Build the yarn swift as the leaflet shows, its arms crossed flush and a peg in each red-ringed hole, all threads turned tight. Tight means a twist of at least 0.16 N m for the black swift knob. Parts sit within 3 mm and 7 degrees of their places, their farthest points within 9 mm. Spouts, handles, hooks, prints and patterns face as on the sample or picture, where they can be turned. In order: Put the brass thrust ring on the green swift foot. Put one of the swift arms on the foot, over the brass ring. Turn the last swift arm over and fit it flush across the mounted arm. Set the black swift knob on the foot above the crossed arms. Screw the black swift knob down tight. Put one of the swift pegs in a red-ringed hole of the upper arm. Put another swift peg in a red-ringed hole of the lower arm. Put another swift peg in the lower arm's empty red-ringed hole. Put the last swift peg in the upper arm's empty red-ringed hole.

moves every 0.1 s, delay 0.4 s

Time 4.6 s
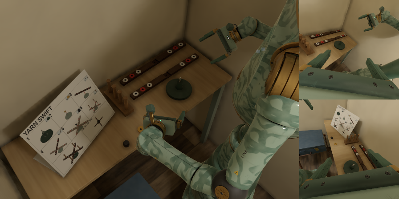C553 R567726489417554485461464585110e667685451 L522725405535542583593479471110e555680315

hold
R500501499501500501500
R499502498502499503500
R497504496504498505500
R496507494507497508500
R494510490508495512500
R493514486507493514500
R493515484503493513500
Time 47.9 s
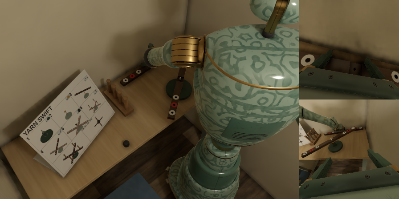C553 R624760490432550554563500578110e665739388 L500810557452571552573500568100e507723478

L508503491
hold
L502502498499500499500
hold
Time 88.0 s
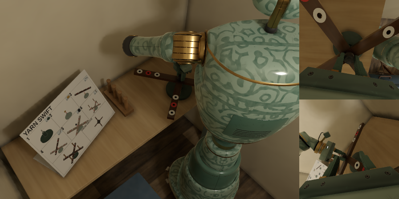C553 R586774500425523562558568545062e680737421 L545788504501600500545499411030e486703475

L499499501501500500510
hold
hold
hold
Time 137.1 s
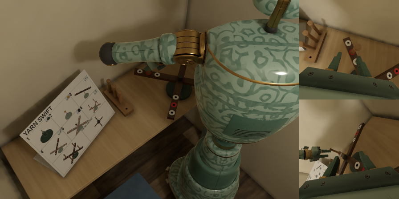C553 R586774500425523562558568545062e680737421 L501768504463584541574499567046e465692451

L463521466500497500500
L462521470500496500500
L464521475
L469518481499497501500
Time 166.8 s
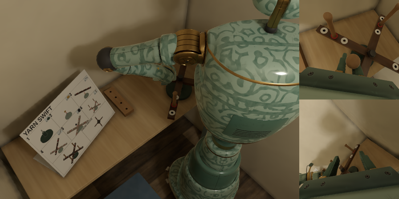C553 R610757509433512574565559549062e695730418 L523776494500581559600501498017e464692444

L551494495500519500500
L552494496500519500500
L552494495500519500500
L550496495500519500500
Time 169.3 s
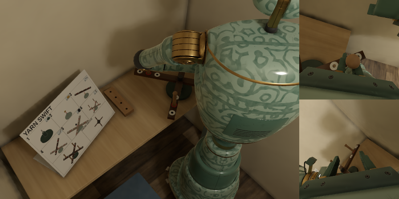C553 R610758509433512574564559549062e695730418 L590779496542581541570500429017e497718469

L500511499
L500512499
L500512499
L500511499
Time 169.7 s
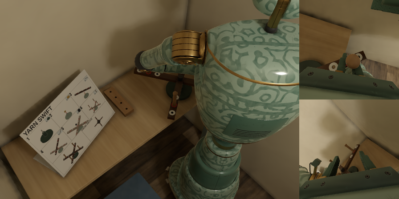C553 R610757509433512574564559549062e695730418 L591783496542581542570500429017e498719468

L500509499
hold
hold
hold
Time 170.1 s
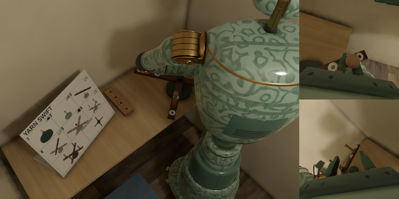C553 R610757509433512574564559549062e695730418 L591786496542580542570501429017e499721468

L499501499
L499497499
L499494500
L499491500
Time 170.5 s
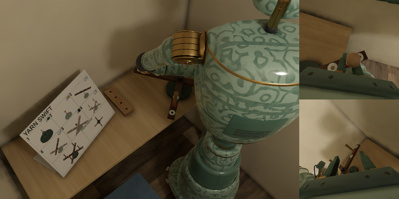C553 R610757509433512574564559549062e695730418 L591787496542580542570501429017e499721467

L500493500
L500497500
hold
hold
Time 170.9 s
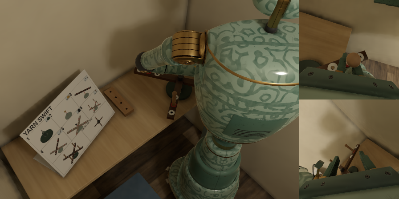C553 R610758509433512574564559549062e695730418 L590785496542581541570500429017e499720468

L499500500500501500529
hold
hold
hold
L500499499
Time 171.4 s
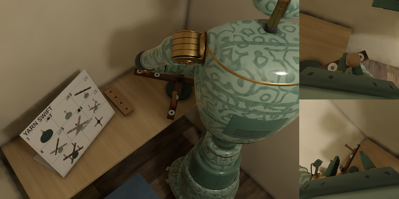C553 R610757509433512574564559549062e695730418 L590784496542581541570500429017e498720468

L498493497
L495486494
L492476492
L491466491
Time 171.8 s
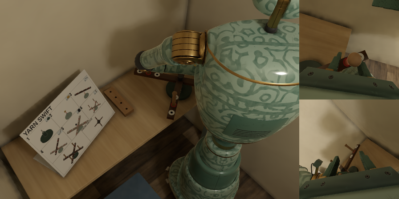C553 R610757509433512574564559549062e695730418 L590784496542581541570500428046e498719468

L495456493
L501449498
L510449506
L517452513
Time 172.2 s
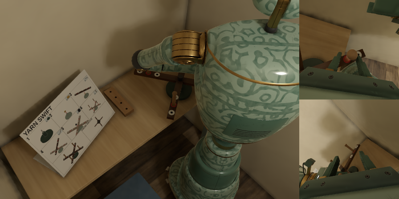C553 R610757509433512574564559549062e695730418 L588776493542581541570500428046e495718468

L522458515
L521466515
L517476513
L512485509
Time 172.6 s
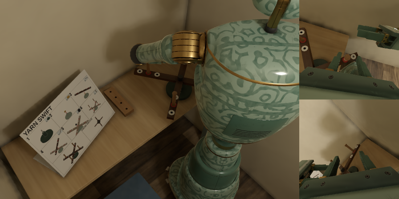C553 R610757509433512574565559549062e695730418 L590755494542581541570500428046e493713472

L506492504
hold
hold
hold
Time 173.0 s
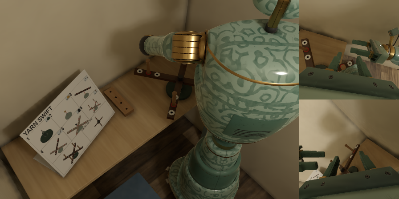C553 R610758509433512574564559549062e695730418 L598742500542581541570500428046e503710483

L500500500
hold
hold
hold
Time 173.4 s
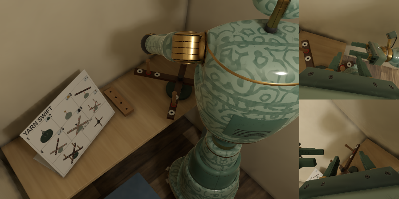C553 R610757509433512574564559549062e695730418 L598741500542581541570500428046e505709484

hold
hold
hold
hold
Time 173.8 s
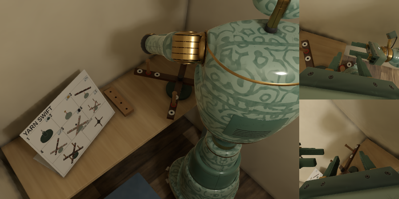C553 R610757509433512574564559549062e695730418 L598741501542581541570500428046e505709484

hold
hold
hold
hold
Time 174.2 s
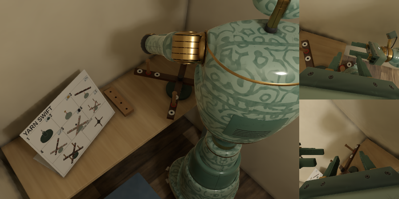C553 R610757509433512574564559549062e695730418 L598741501542581541570500428046e505709484

done
